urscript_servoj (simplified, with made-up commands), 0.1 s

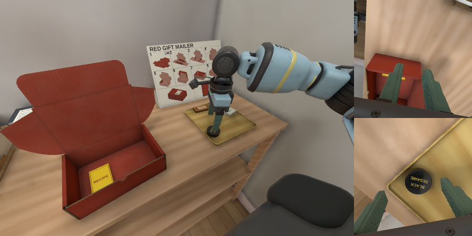R joints 132 63 -93 106 97 -95 -18, 491 -349 933, 0 1 -100, 87 -49 -1, 81. L joints 151 51 -103 96 -62 87 -40, 519 247 1043, 3 -25 -97, 100 8 1, 30. Torso joints 348. Base. Head -29 39. Camera 209 -41 1260, 68 -37 -63, -48 -88 0
right: servoj([2.3060, 1.1063, -1.6292, 1.8502, 1.6911, -1.6522, -0.3111])
right: rq_move(67)
left: servoj([2.6319, 0.8911, -1.7924, 1.6841, -1.0735, 1.5193, -0.7008])
left: rq_move(186)
set_torso([0.348])
set_base([0.000, 0.000, 0.0000])
set_head([-0.4986, 0.6822])

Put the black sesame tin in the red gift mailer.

right: servoj([2.2803, 1.1370, -1.6148, 1.8439, 1.6692, -1.6501, -0.5878])
